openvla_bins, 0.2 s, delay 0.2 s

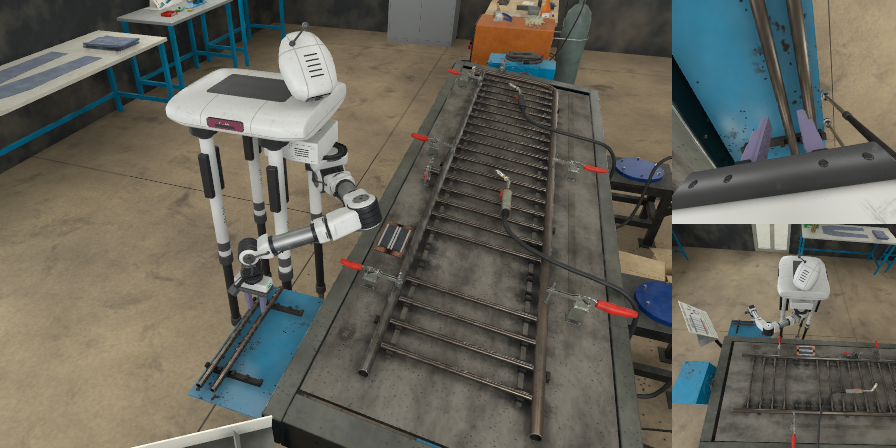R -254 263 1630, 1 82 58, -94 -19 29, 36. Base. Camera 1248, -1 -81 -58

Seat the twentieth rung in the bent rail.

124 151 130 128 128 128 85 128 128 128
